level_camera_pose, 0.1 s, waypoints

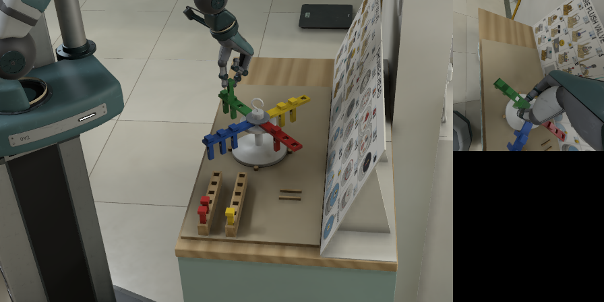R -45 876 1487, -25 95 -21, 80 32 51, 5, tips 16 32 124, 17 59 126, 7 45 63. Base. Camera 1061, -4 59 81, 100 6 0
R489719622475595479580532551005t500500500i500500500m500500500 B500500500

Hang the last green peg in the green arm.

R493720625475594479579533551000t502511497i501489497
